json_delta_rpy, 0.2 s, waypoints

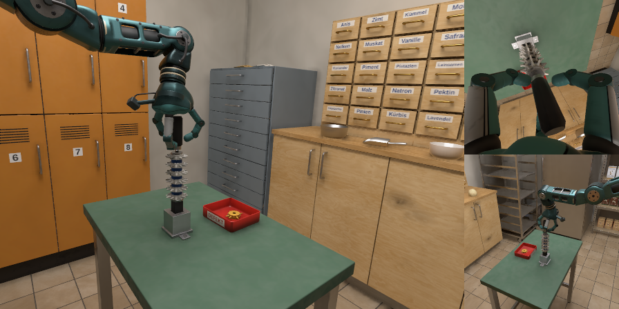R 642 20 247, 19 22 -96, 63 72 29, 37, tips 0 -27 136, 23 14 137, -23 13 136. Base. Camera 325 -635 391, 59 78 -23, 80 -60 4

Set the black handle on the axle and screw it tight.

{"arm": {"position": {"x": -2.4, "y": 1.9, "z": -0.6}, "rotation": {"roll": 0.0, "pitch": -0.1, "yaw": 28.6}, "thumb": {"thumb_x": 0.0, "thumb_y": -0.5, "thumb_z": 0.0}, "index": {"index_x": -0.1, "index_y": -0.1, "index_z": 0.1}, "middle": {"middle_x": -0.4, "middle_y": -0.1, "middle_z": 0.1}}, "base": {"forward": 0.2, "left": 0.0, "turn_left": 0.0}}
